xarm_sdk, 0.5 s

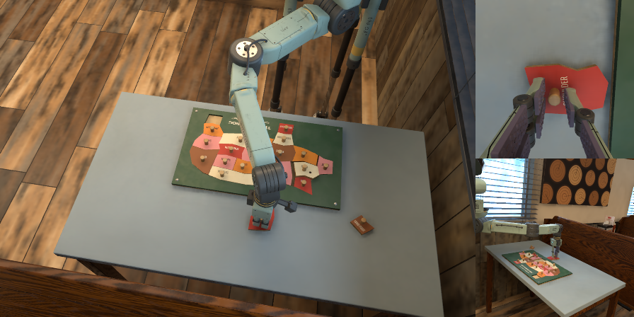R 836 -134 33, 0 0 -100, -99 12 0, 23. Base. Camera 1260 -143 1069, -51 -8 -86, -16 99 0
arm.set_servo_cartesian([835.8, -134.1, 32.7, -180.0, -0.1, -96.7])
arm.set_gripper_position(163)
base.move(0.0, 0.0, 0.0)

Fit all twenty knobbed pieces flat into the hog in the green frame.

arm.set_servo_cartesian([835.8, -134.1, 32.7, -180.1, 0.1, -96.6])
arm.set_gripper_position(57)
base.move(-0.1, 0.1, 0.0)
